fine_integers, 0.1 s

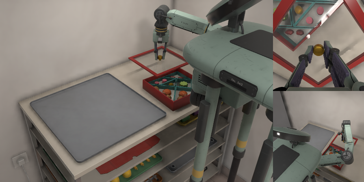R 705 -158 145, 1 -1 -100, 70 72 0, 26. Base. Camera -383 793 868, 67 -49 -55, -59 -81 -1
70539,-15763,14509,11763,28947,-74,2645,0,0,0

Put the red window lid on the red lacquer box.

64504,-14947,14519,11964,29048,-7,1627,4,1,0
